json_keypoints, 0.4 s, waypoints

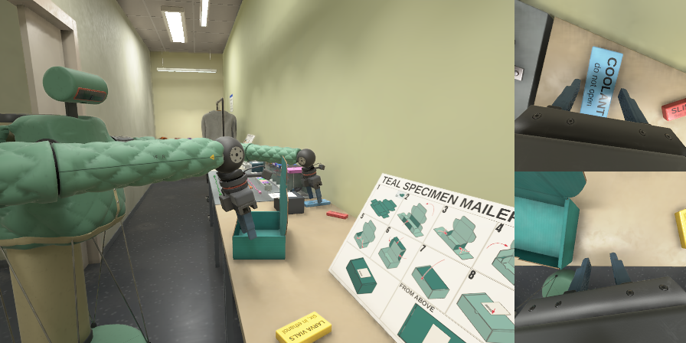R 787 -287 126, 22 14 -97, 54 -84 0, 36. L 991 401 33, 23 12 -97, 47 -88 0, 70. Base. Camera 918 -970 404, -15 97 -17, 99 15 -1
{"right": {"points": [761.2, -303.9, 242.1, 772.6, -263.7, 126.3, 802.4, -310.5, 126.2]}, "left": {"points": [964.0, 385.9, 149.0, 1012.8, 361.2, 33.1, 970.2, 440.1, 33.1]}, "base": [0.0, 0.0, 0.000]}

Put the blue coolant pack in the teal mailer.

{"right": {"points": [760.7, -304.1, 242.0, 772.1, -263.7, 126.1, 801.9, -310.5, 126.1]}, "left": {"points": [963.5, 386.5, 130.8, 1012.5, 361.6, 15.1, 970.0, 440.5, 14.9]}}
